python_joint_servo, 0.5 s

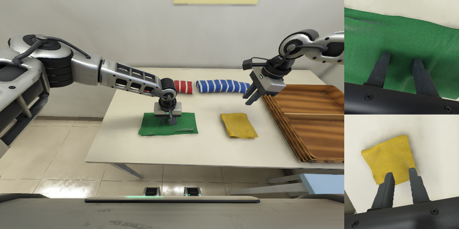R joints 110 62 -121 101 -79 72 -53, 437 -309 151, 0 9 -100, 100 -4 0, 25. L joints 87 11 -118 89 -93 62 80, 412 18 17, 0 0 -100, -1 100 0, 39. Torso joints 433. Base. Head 0 54. Camera 113 0 496, 58 0 -81, 0 -100 0
right.servo_j([1.923, 1.079, -2.119, 1.771, -1.379, 1.254, -0.925])
right.gripper.move(0.025)
left.servo_j([1.521, 0.198, -2.053, 1.557, -1.619, 1.077, 1.389])
left.gripper.move(0.039)
torso.move(0.433)
base.move(0.000, 0.000, 0.000)
head.move(0.002, 0.950)

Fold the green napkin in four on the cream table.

left.servo_j([1.510, 0.195, -2.057, 1.545, -1.624, 1.071, 1.385])
